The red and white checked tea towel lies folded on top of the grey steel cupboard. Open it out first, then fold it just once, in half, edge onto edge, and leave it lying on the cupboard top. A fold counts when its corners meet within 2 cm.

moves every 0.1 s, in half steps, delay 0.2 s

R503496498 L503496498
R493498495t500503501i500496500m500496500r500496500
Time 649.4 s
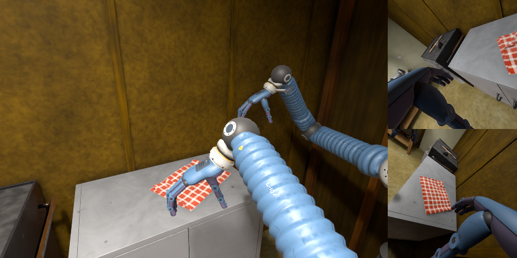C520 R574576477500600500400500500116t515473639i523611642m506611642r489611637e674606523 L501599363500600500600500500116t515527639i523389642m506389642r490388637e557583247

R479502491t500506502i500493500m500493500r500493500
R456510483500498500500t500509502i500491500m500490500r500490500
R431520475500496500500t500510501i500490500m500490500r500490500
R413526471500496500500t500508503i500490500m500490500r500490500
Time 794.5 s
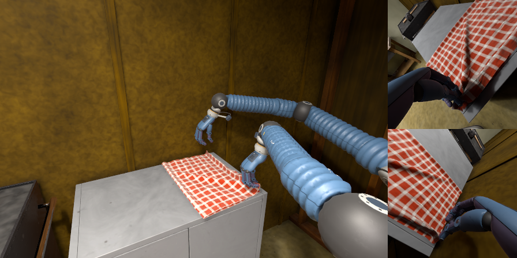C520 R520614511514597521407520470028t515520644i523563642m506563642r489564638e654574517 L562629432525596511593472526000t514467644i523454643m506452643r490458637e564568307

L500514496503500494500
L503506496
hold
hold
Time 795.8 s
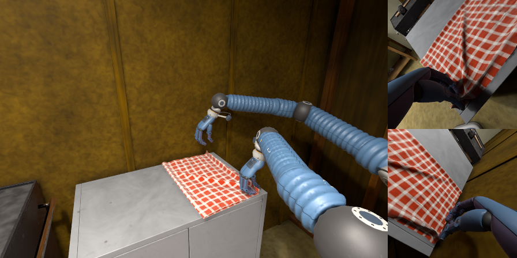C520 R520614511514597521407520470028t515520644i523563642m506563642r489564638e654574517 L562635432530595513591468526030t515481644i523436642m506437642r489440637e562573306

hold
hold
L501494497
L501492497
L503492498
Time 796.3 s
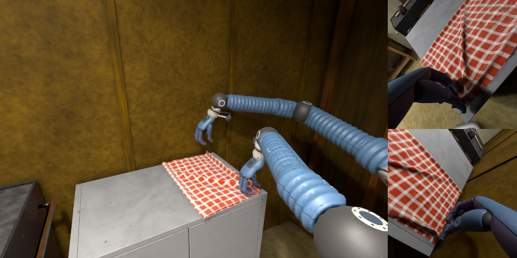C520 R520614511514597521407520470028t515520644i523563642m506563642r489564638e654574517 L562635432530595513591468526032t515482645i523436642m506435642r489435638e562573306

L503492498e503498510
L503490498
L501478497
L501466497
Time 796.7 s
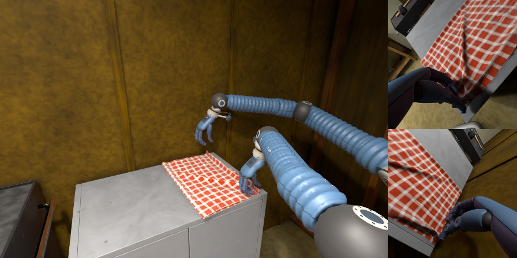C520 R520614511513597521407519470028t515520644i523563642m506563642r489564638e655574517 L562633432530595513591468526032t515482645i523436642m506435642r489435638e562572306

L498444497
L495430496499500503500
L490426494497500511500e517456513
L485430494494500517500e523444521
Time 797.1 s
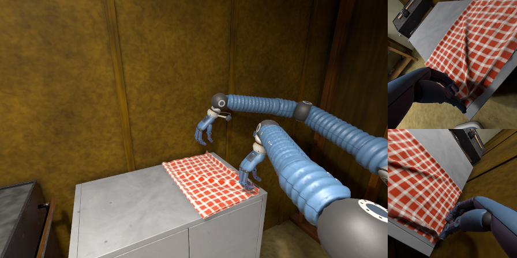C520 R520614511514597521407520470028t515520644i523563642m506563642r489564638e655574517 L562625431530595513591468526032t515482645i523436642m506435642r489435638e563569305

L487448493491500517500
L491466496493500513500
L495484496
L498492497499500503500
